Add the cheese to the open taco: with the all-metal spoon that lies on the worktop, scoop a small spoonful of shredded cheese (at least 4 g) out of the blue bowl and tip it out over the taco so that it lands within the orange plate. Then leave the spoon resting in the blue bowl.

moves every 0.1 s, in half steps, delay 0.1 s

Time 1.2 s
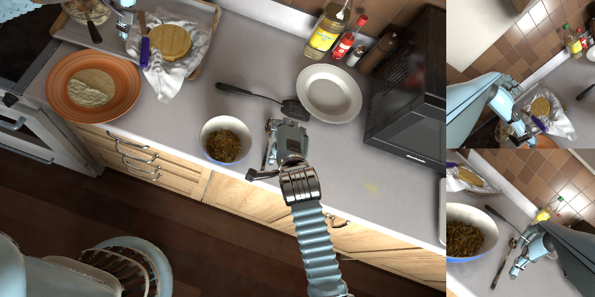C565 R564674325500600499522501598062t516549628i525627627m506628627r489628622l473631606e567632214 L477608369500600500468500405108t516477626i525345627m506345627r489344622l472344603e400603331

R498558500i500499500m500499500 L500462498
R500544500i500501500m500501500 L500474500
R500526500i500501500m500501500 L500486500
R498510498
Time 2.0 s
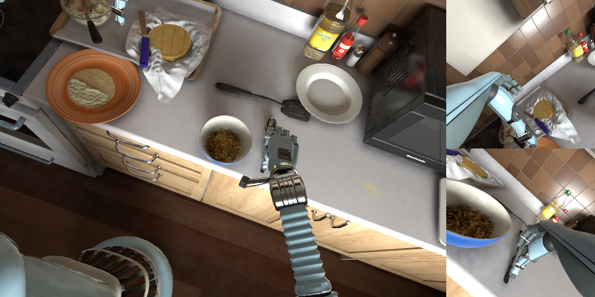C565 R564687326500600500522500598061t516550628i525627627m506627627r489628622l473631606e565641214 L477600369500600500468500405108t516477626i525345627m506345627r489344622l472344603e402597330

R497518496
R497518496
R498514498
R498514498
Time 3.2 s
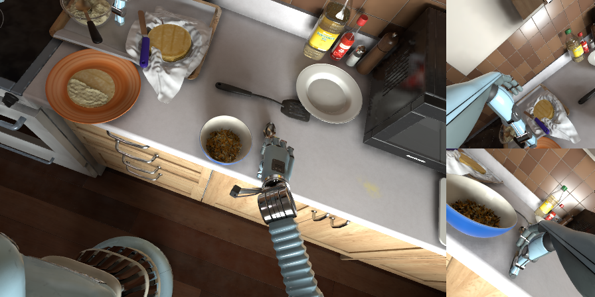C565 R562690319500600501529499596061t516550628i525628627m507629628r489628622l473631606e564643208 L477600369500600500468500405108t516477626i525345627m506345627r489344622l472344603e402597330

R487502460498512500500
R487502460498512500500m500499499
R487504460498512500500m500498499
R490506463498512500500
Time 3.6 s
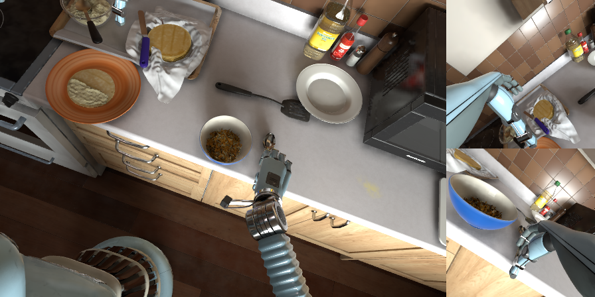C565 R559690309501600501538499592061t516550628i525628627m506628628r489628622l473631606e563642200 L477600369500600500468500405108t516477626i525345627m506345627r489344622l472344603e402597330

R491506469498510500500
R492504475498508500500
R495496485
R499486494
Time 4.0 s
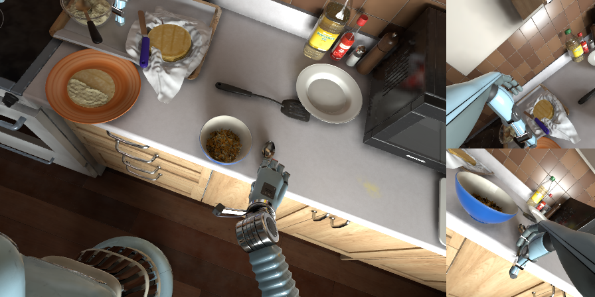C565 R557691303500600501545499589060t516550628i525627627m506627627r489628622l473631606e561644195 L477600369500600500468500405108t516477626i525345627m506345627r489344622l472344603e402597330

R498482500
R498482500m500501500
R500488500
hold
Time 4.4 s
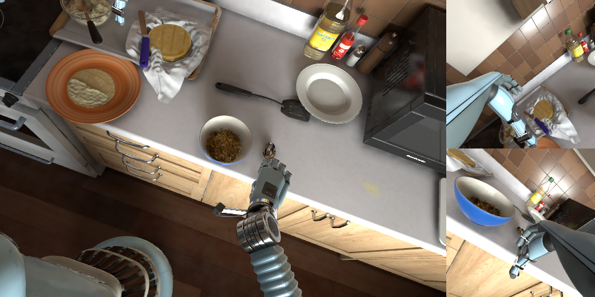C565 R557687303500600500545500589060t516550628i525627627m506627627r489628622l473631606e562641195 L477600369500600500468500405108t516477626i525345627m506345627r489344622l472344603e402597330

hold
R497506494e499494494
R496514489
R496516490
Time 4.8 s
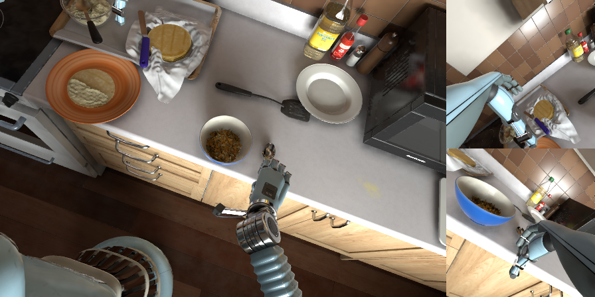C565 R557688302500600500545500589061t516550628i525627627m506627627r489628622l473631606e562640195 L477600369500600500468500405108t516477626i525345627m506345627r489344622l472344603e402597330

R497514496
R500508498
hold
hold
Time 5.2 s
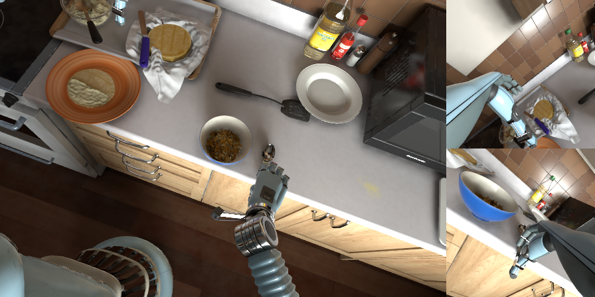C565 R556691301500600500545500589061t516550628i525627627m506627627r489628622l473631606e561642194 L477600369500600500468500405108t516477626i525345627m506345627r489344622l472344603e402597330

hold
Ri500492500
Ri500487500
Ri500488500
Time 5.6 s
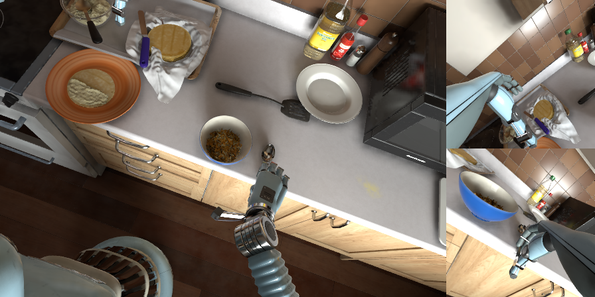C565 R556691301500600500545500589058t516550628i525623627m506627627r489628622l473631606e561642194 L477600369500600500468500405108t516477626i525345627m506345627r489344622l472344603e402597330

Ri500493500
hold
hold
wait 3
R500484500500502502500t500505500i500508500m500495500r500495500l500495500
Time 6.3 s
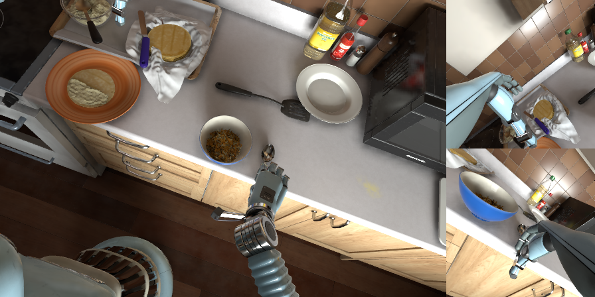C565 R556691301500600500545500589054t516550628i525613627m506627627r489628622l473631606e561642194 L477600369500600500468500405108t516477626i525345627m506345627r489344622l472344603e402597330

R500468500499504504500
R503464495494510513500t500505500m500495500r500495500l500495500
R508472490490516522500t499500500i500501500m500501500
R516482485488518526500t500502500i500498500m500501500
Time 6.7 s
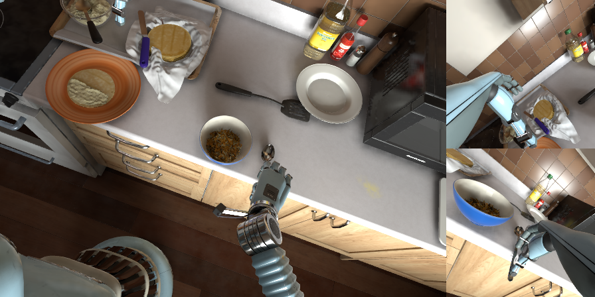C565 R556686301495600498548504587051t516555628i525621627m506623627r489623622l473626606e562638195 L477600369500600500468500405108t516477626i525345627m506345627r489344622l472344603e402597330

R519490482489518528500t500501500i500499500m500499500
R521494480491520528500t500504500i500498500m500497500
R521496478491520528500t500506500i500497500m500496500
R523498478488520526500t500501500i500502500m500499500
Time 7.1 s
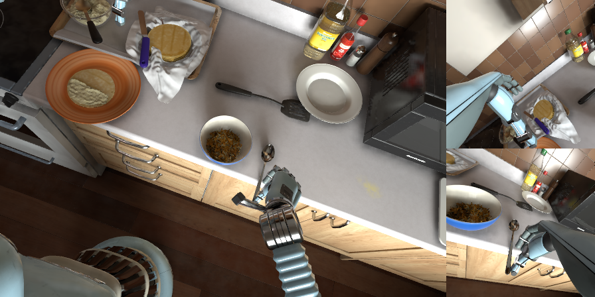C565 R559683297473596493558522579048t516556628i525619627m506622627r489622622l473625606e563632195 L477600369500600500468500405108t516477626i525345627m506345627r489344622l472344603e402597330

R525498477488520526500t500498500
R523498478488520526500m500501500
R520502476488520526500
R521502480490520526500
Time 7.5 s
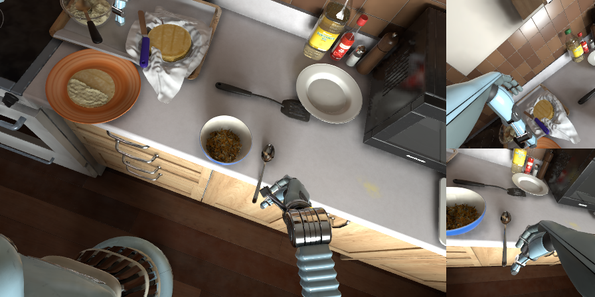C565 R563682291452587490562542566047t516557628i525621627m506621627r489622622l473625606e563631194 L477600369500600500468500405108t516477626i525345627m506345627r489344622l472344603e402597330

R519502482488520526500
R516502485488520526500
R510502488488520526500
R507504493488520526500
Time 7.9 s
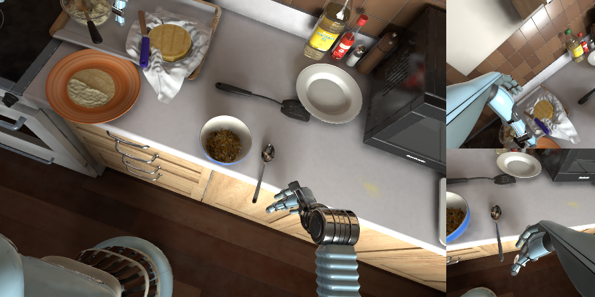C565 R567682288433574493561560552048t516557628i525621627m506621627r489622622l473625606e563631195 L477600369500600500468500405108t516477626i525345627m506345627r489344622l472344603e402597330

R506506497490520526500
R504514499490520526500
R502518500488518526500
R502520502489518528500
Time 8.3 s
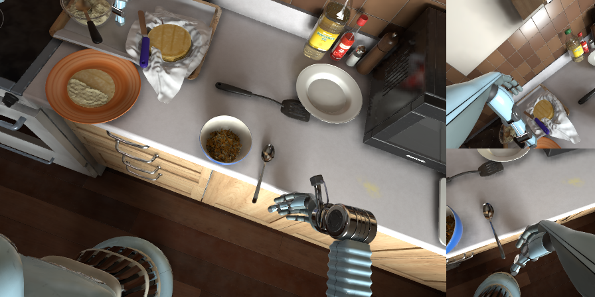C565 R567683287420560498554574540048t516557628i525621627m506621627r489622622l473625606e564632199 L477600369500600500468500405108t516477626i525345627m506345627r489344622l472344603e402597330

R502522502491520528500
R500526502490520526500
R500526502488520526500
R500526502488520526500
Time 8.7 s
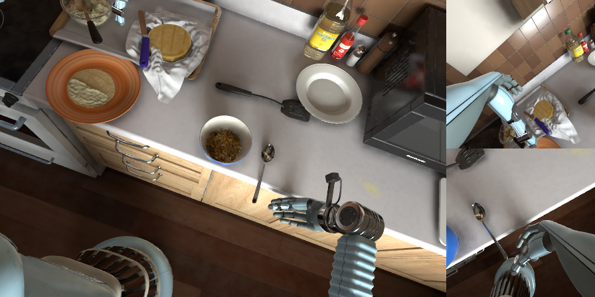C565 R567687288408539508540589524048t516557628i525621627m506621627r489622622l473625606e565637204 L477600369500600500468500405108t516477626i525345627m506345627r489344622l472344603e402597330

R501528504490520526500
R499528506490520526500
R497526507488520526500
R495524515488520526500
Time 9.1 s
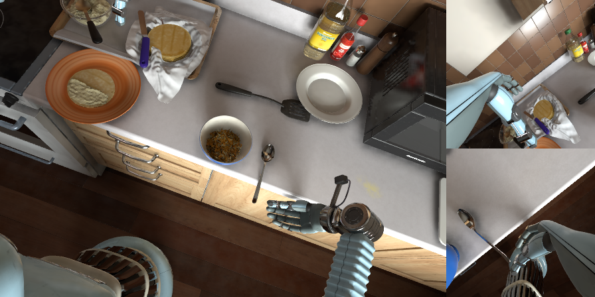C565 R567693289404520520522597512048t516557628i525621627m506621627r489622622l473625606e564644210 L477600369500600500468500405108t516477626i525345627m506345627r489344622l472344603e402597330

R492522522488518526500
R492518524492516522500
R494514521495512515500
R496506511495506509500
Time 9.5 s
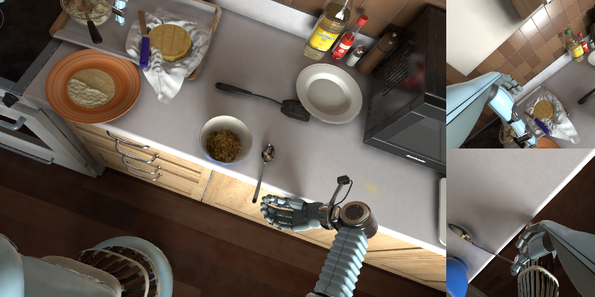C565 R566697294406503533504600502048t516557628i525621627m506621627r489622622l473625606e563649217 L477600369500600500468500405108t516477626i525345627m506345627r489344622l472344603e402597330

R499500504
hold
hold
R490498502t500504499i500495500m500495500r500495500l500495500
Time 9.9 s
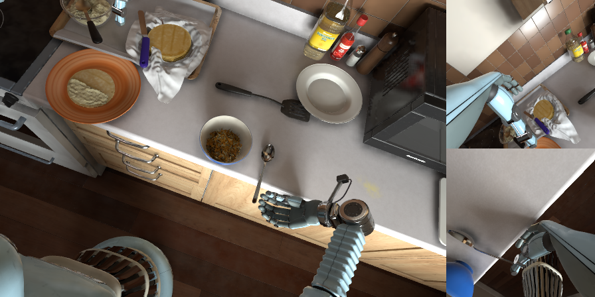C565 R566698296406500535499600500048t516557628i525621627m506621627r489622622l473625606e562651220 L477600369500600500468500405108t516477626i525345627m506345627r489344622l472344603e402597330

R481498505
R477498508t500504499i500495500m500495500r500495500l500495500
R475498508t500505499i500495500m500495500r500495500l500495500
R477498508t500505499i500495500m500495500r500495500l500495500
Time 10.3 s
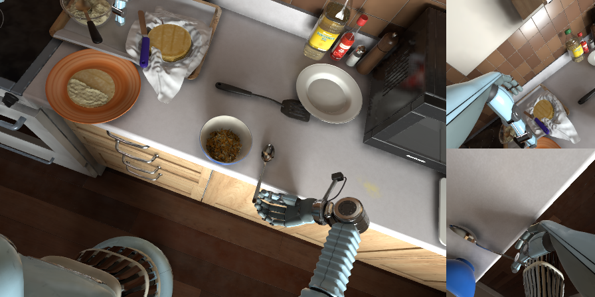C565 R562697297406500535500600500038t516562627i525616627m506616627r489617622l473620606e562651218 L477600369500600500468500405108t516477626i525345627m506345627r489344622l472344603e402597330

R481498507t500505499i500495500m500495500r500495500l500495500
R489500504t500505502i500495500m500495500r500495500l500495500
Rt500505500i500495500m500495500r500495500l500495500
Rt500506499i500495500m500495500r500495500l500495500
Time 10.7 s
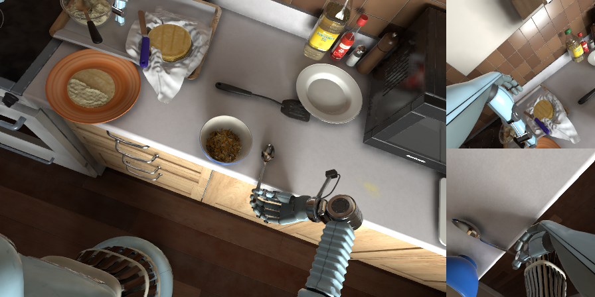C565 R558697299406500535500600500024t517570628i525610627m506609627r489610622l472613606e562652217 L477600369500600500468500405108t516477626i525345627m506345627r489344622l472344603e402597330

Ri500495500m500495500r500495500l500495500
Ri500495500m500495500r500495500l500495500
Ri500495500m500495500r500495500l500495500
Ri500495500m500495500r500495500l500495500
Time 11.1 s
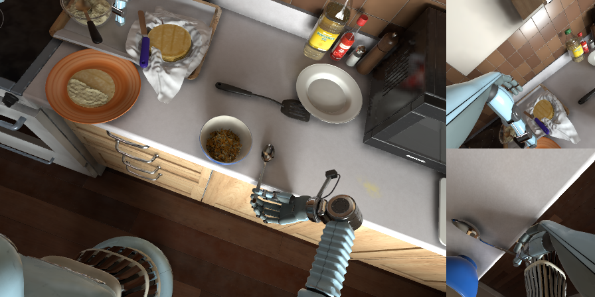C565 R558697299406500535500600500014t517574626i525604627m506604627r489605623l472607606e562652217 L477600369500600500468500405108t516477626i525345627m506345627r489344622l472344603e402597330

Ri500495500m500495500r500495500l500495500
Rt499501500i500495500m500495500r500495500l500495500
Rt499504500i500495500m500495500r500495500l500495500
Rt500505500i500495500m500496500r500495500l500496500
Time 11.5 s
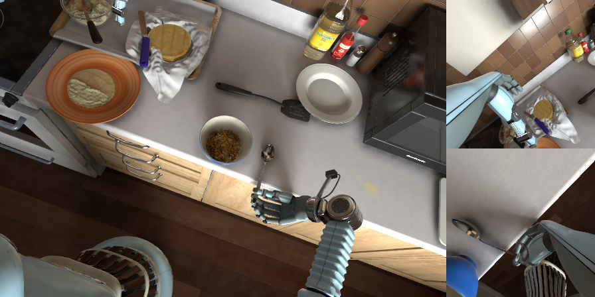C565 R558697299406500535500600500006t516575627i525597627m506597627r489598623l472600606e562652217 L477600369500600500468500405108t516477626i525345627m506345627r489344622l472344603e402597330

Rm501500500
Rt501506498i499496499m500498499r500499499l500496500
Rt502515494i498493497m500495498r500497499
Rt502521490i497489495m499492497
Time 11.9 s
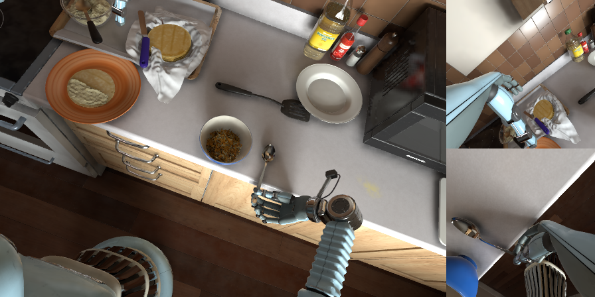C565 R558697299406500535500600500000t516578627i525593627m507596627r489595623l472597606e562652217 L477600369500600500468500405108t516477626i525345627m506345627r489344622l472344603e402597330

Rr500496499
Rt503521491i498488496m499490497l501498500
R500500498t503520491
R500498498
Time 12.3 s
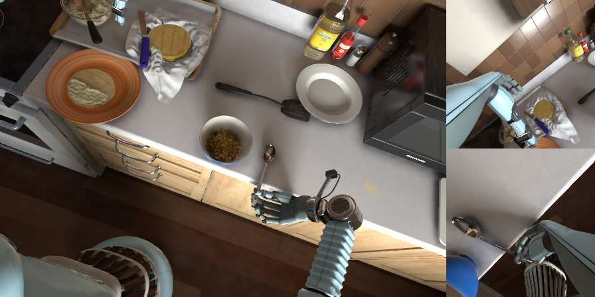C565 R558697299406500535500600500000t515580626i524591626m506595627r489596622l472593606e562652217 L477600369500600500468500405108t516477626i525345627m506345627r489344622l472344603e402597330

R498484500498502500500
R498464500496500501500
R496440501492500501500
R490422504489500504500
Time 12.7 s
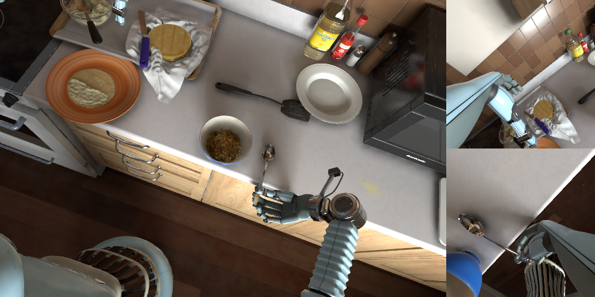C565 R558694299407500536500600499000t516581626i525592627m506594627r489594622l473593606e562650217 L477600369500600500468500405108t516477626i525345627m506345627r489344622l472344603e402597330

R482410503489498504500
R472408501489496504500
R461408499489496504500e511458506
R453412498487496504500e512454508
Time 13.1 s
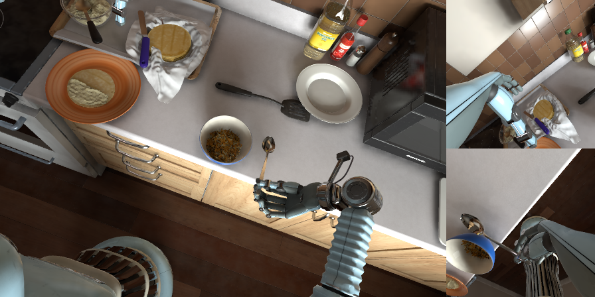C565 R553672299406501535497599488000t516581626i525593627m506594627r489593622l473592606e565642219 L477600369500600500468500405108t516477626i525345627m506345627r489344622l472344603e402597330

R438426496481496505500e510448510
R424442495477496506500e506460513
R413454491476498502500e504472511
R410464487474498501500
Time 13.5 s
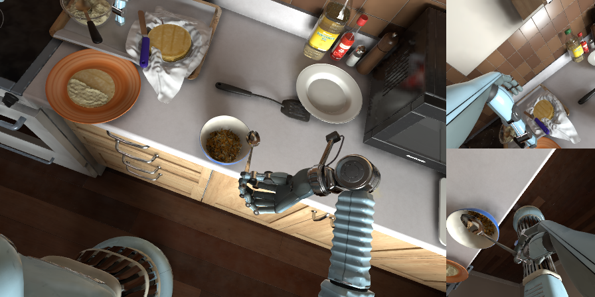C565 R539657298406504532495596473000t516581626i525593627m506594627r489593622l473592606e567631221 L477600369500600500468500405108t516477626i525345627m506345627r489344622l472344603e402597330

R423468491471496499500
R441470498469496497500e499484553
R465472506467496498500e497478563
R486474515467496500500e494476568
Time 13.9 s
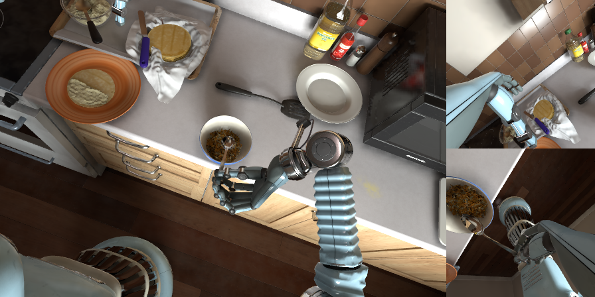C565 R524652296405512530497589454000t516581626i525593627m506594627r489593622l473592606e568627228 L477600369500600500468500405108t516477626i525345627m506345627r489344622l472344603e402597330

R497478517473496499500e492478558
R498486514482496499500e492480546
R499492508490498500500
hold
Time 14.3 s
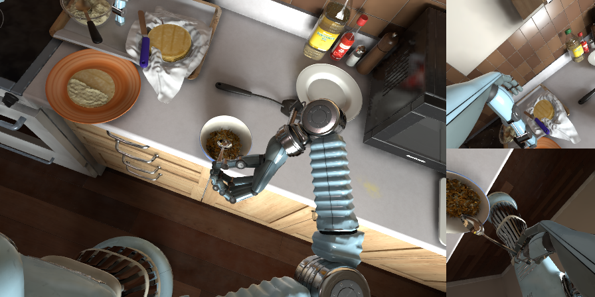C565 R523647300404519523500577436000t516581626i525593627m506594627r489593622l473592606e566622241 L477600369500600500468500405108t516477626i525345627m506345627r489344622l472344603e402597330

hold
R500500498502500500500
R498502500
R500510500495506507500e502494489
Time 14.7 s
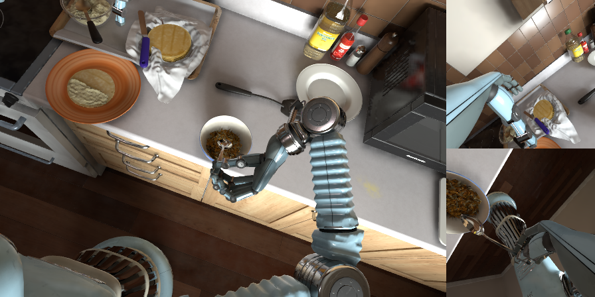C565 R523647300405519523500576436000t516581626i525593627m506594627r489593622l473592606e566622242 L477600369500600500468500405108t516477626i525345627m506345627r489344622l472344603e402597330

R502520498490514514500e504498487
R504532501485516519500e502512487
R507542505481516520500e498528502
R510546510482510513500
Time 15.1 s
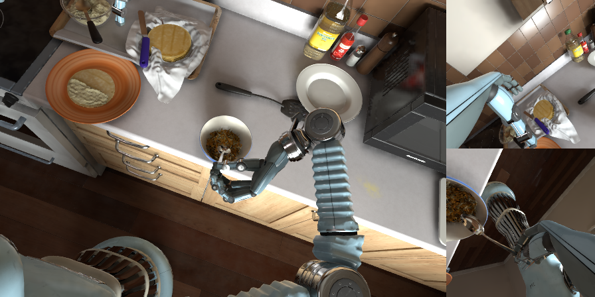C565 R523652300406511531485569429000t516581626i525593627m506594627r489593622l473592606e566623240 L477600368500600500468500405108t516477626i525345627m506345627r489344622l472344603e402597330

R511546514487504506500i497486494m499491496r500497500
R509542517
R507536517
R509528519504500497500
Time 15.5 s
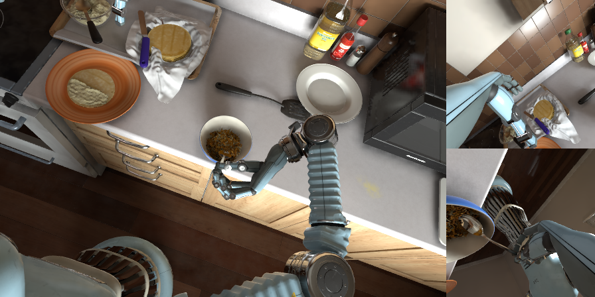C565 R526661303406509533479563425000t516581626i526592627m506594627r489594622l473592606e565629244 L477600369500600500468500405108t516477626i525345627m506345627r489344622l472344603e402597330

R510520521510500496500i495489495
R505520517519502493500
R499524508527502489500
R497528494532500488500
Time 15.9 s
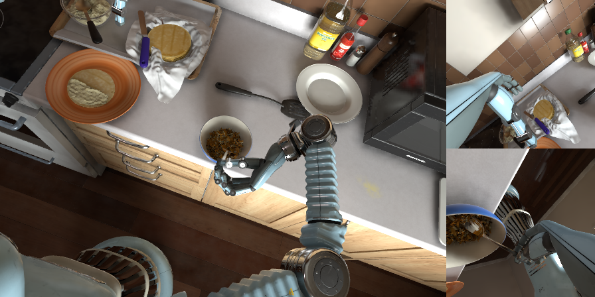C565 R527667308406509534482571432000t515581626i523592627m505594627r489594623l473592606e564631246 L477600369500600500468500405108t516477626i525345627m506345627r489344622l472344603e402597330

R496528489534500488500
R496526490532500488500
R495518495531500491500
R496506499523500494500t504520491i499486495r500496499
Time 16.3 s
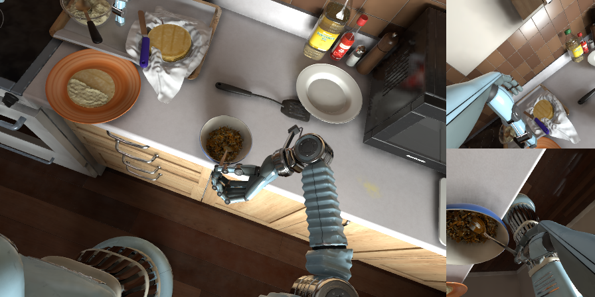C565 R526673306407508536489587453000t515581626i522593627m505594627r489593623l473592606e567631234 L477600369500600500468500405108t516477626i525345627m506345627r489344622l472344603e402597330

R494496499513500496500
R486486492502500500500
R481474485490500504500
R479468485479500508500
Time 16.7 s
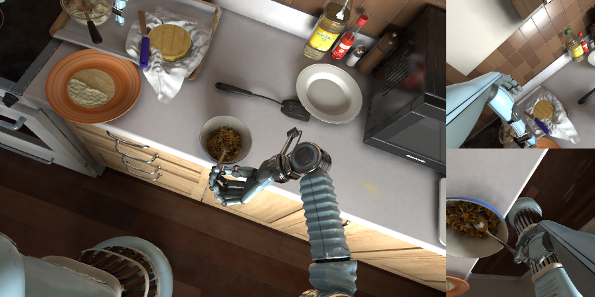C565 R524672305407507537491591459000t516581626i523593627m505593627r489591622l473592606e568629228 L477600369500600500468500405108t516477626i525345627m506345627r489344622l472344603e402597330

R484468491469498509500
R490476500466498512500
R493488505469500511500
R497506509483500507500
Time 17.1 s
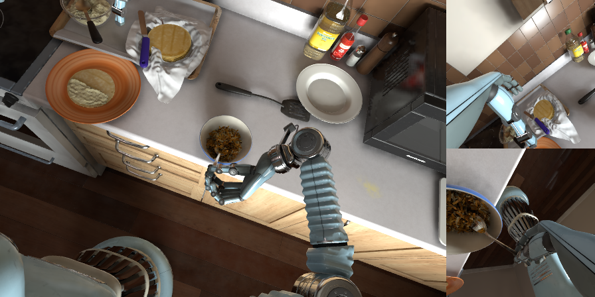C565 R521666304407508535484578440000t516581626i523593627m505593627r489592623l473592606e567629235 L477600369500600500468500405108t516477626i525345627m506345627r489344622l472344603e402597330

R502522512496500501500
R504528511510500496500
R506526511519500495500
R507524505525500492500
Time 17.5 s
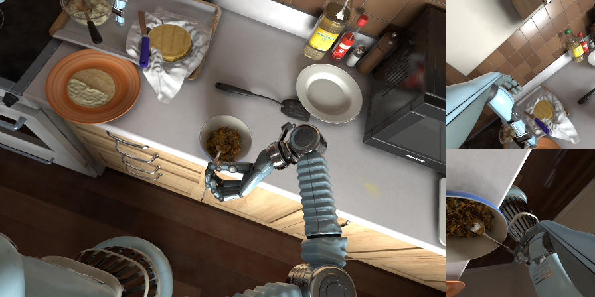C565 R522670306407508535485579441000t515580626i523592627m505594627r489593623l473592606e566632239 L477600369500600500468500405108t516477626i525345627m506345627r489344622l472344603e402597330

R508522501527500491500
R506514501525500492500
R504510501521500492500
R504506501517500493500
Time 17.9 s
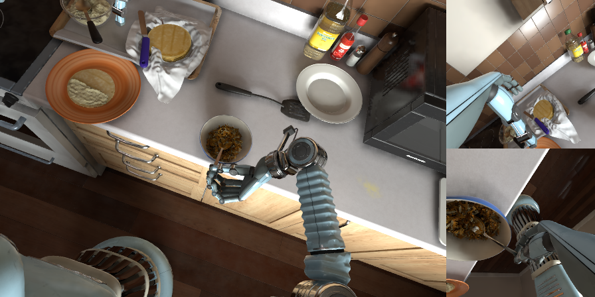C565 R523674307407507537490590457000t515580626i523592627m505593627r489592623l473592606e567631232 L477600369500600500468500405108t516477626i525345627m506345627r489344622l472344603e402597330

R504502501513500496500
R505500503513500496500
R505500503513500496500
R502500502513500496500
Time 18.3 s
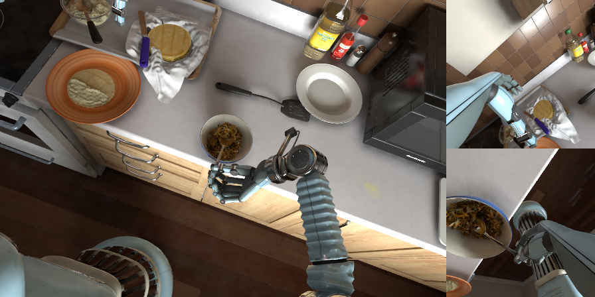C565 R524675307407507537494595468000t516580626i523593627m505593627r489591622l473592606e567630228 L477600369500600500468500405108t516477626i525345627m506345627r489344622l472344603e402597330

R502500502515500495500
R502500500517500493500t502520491r500497499
R500502498519502493500
R498506498523502492500
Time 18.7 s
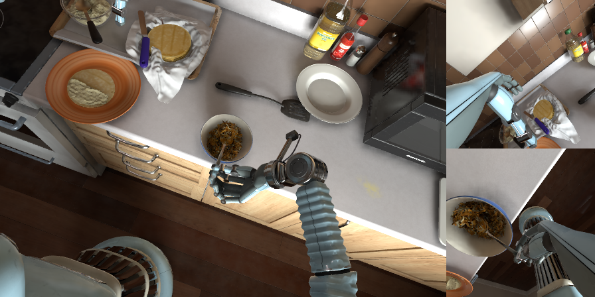C565 R525675308408506538498598480000t516581626i523594627m505593627r489589622l473592606e568629223 L477600369500600500468500405108t516477626i525345627m506345627r489344622l472344603e402597330

R499508496527500491500
R499508494529500491500
R497508492531500491500
R496500490529500491500e495484458
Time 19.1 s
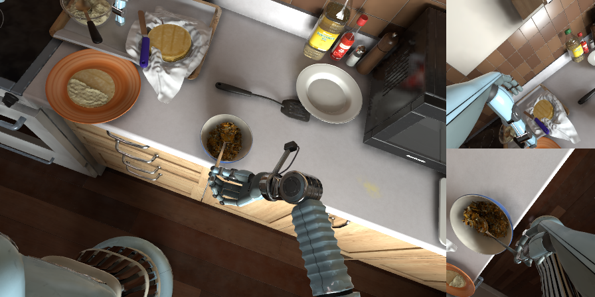C565 R525677307408504540505600500000t516581626i523594627m505593627r489589622l473592606e568625215 L477600369500600500468500405108t516477626i525345627m506345627r489344622l472344603e402597330

R496492487523500492500
R495484485515500493500
R493480485508500497500
R496484490
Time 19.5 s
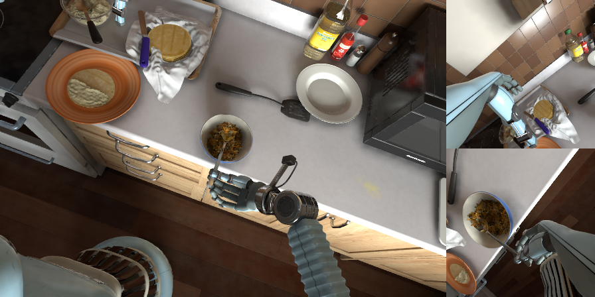C565 R524675304408503540511598516000t516581626i523594627m505593627r489589622l473592606e567620206 L477600369500600500468500405108t516477626i525345627m506345627r489344622l472344603e402597330

hold
R500500500
hold
hold
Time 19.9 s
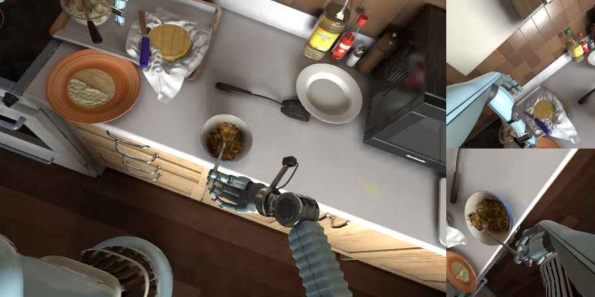C565 R523673304408503540511598516000t516581626i523594627m505593627r489589622l473592606e566617205 L477600369500600500468500405108t516477626i525345627m506345627r489344622l472344603e402597330

hold
Rt501519491
hold
hold
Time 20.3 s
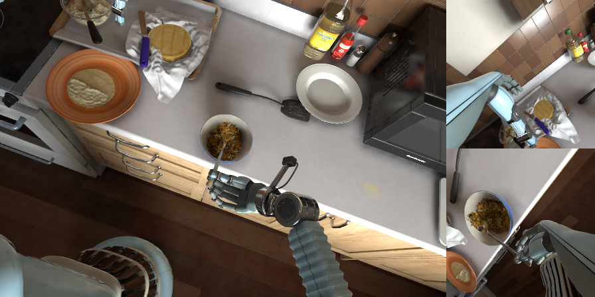C565 R523673304408503540511598516000t516581626i523594627m505593627r489589622l473592606e566617205 L477600369500600500468500405108t516477626i525345627m506345627r489344622l472344603e402597330

hold
hold
hold
R498496498
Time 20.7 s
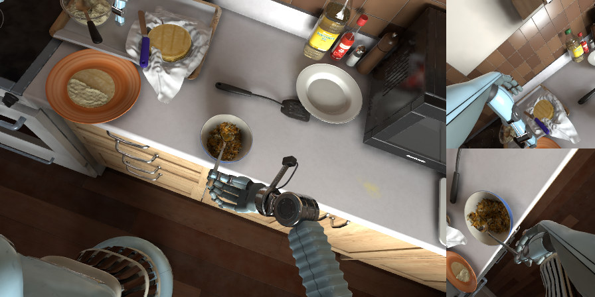C565 R523673304408503540511598516000t516581626i523594627m505593627r489589622l473592606e566617205 L477600369500600500468500405108t516477626i525345627m506345627r489344622l472344603e402597330

R492484499500496500500
R480472501498492500500
R462468513498488500500
R447472523498482500500
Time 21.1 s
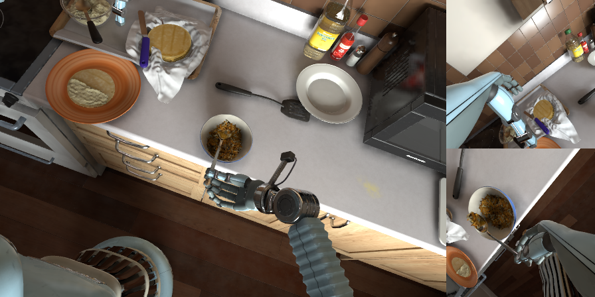C565 R520669304407504536510598515000t516581626i523594627m505593627r489589622l473592606e566617206 L477600369500600500468500405108t516477626i525345627m506345627r489344622l472344603e402597330

R436482531498478500500
R434490538498478502500
R430492541500478502500
R428494541502480500500
